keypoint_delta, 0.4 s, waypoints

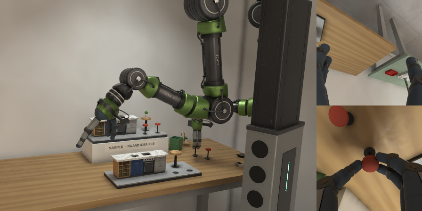R 216 493 1730, 1 100 1, 3 1 -100, 21, tips 0 -19 145, 12 19 146, -12 19 146. L -194 307 1105, -35 91 22, -54 0 -84, 126, tips 0 75 145, 12 -74 147, -12 -74 147. Base. Camera 580, 1 17 99, 100 -4 0

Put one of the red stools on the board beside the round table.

R471494371501499484497499514t500509497i500492498m500492497 L500500500 B500500500
